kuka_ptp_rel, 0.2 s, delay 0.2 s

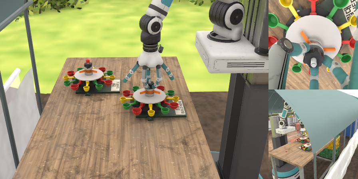R joints -27 15 134 -1 31 -69, 392 167 124, 0 -1 -100, -11 99 -1, 31, tips 0 -24 146, 100 -32 139, 14 18 146, -12 21 146, -101 -33 139. Torso joints 725. Base. Camera 462 1385 722, 0 -89 -46, -100 1 -1

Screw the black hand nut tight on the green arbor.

PTP_REL {A1 0.28, A2 0.07, A3 -0.11, A4 0.59, A5 0.35, A6 21.29}
GRIP(15.9)
